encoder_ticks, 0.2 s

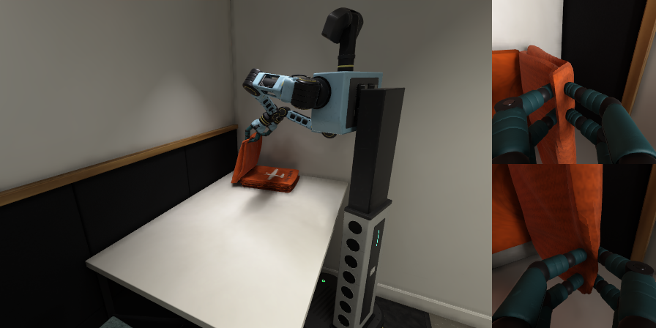R joints 34 8 -19 81 22 -64 -5, 679 -119 291, 67 28 -69, 63 27 73, 2, tips 17 7 126, 19 25 131, -19 24 130, -19 5 126. L joints 103 3 -126 83 -118 73 119, 601 67 310, 64 34 -69, 61 33 72, 2, tips 19 -5 127, 19 -23 130, -19 -22 130, -19 -4 127. Torso joints 879. Base. Camera -487 991 606, 73 -61 -31, -65 -76 -3
2439,2136,1835,2964,2294,1316,1992,2,17,7,126,19,25,131,-19,24,130,-19,5,126,3224,2084,610,2995,705,2883,3405,2,19,-5,127,19,-23,130,-19,-22,130,-19,-4,127,879,0,0,2048

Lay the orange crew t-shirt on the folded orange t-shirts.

2402,2152,1838,2997,2298,1306,1992,0,19,29,109,19,-20,103,-19,-20,102,-19,37,94,3207,2074,610,3008,703,2890,3427,0,18,-29,107,19,21,103,-19,21,103,-19,-38,93,879,0,0,2048
